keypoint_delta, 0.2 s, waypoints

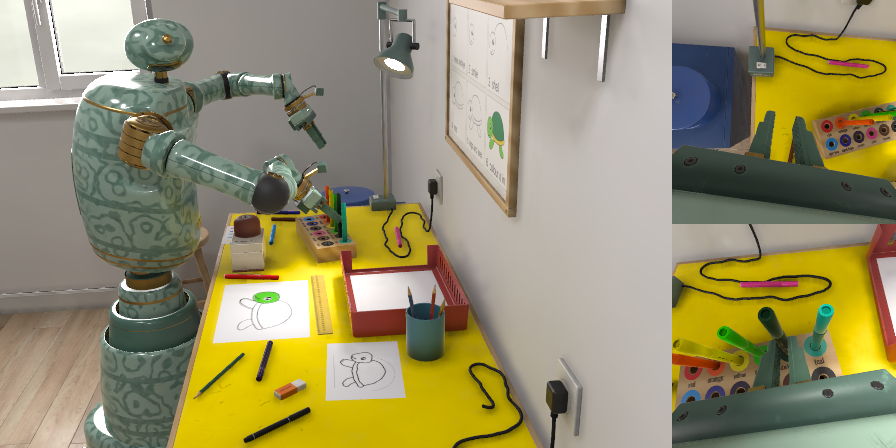R -29 668 1872, 68 71 19, 27 0 -96, 11. L -69 535 2179, 52 85 -8, -15 0 -99, 23. Base. Camera 769, -2 35 94, 100 4 0

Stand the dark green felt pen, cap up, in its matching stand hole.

R500515500503500490497500511 L500500499501501502500500502 B500500500
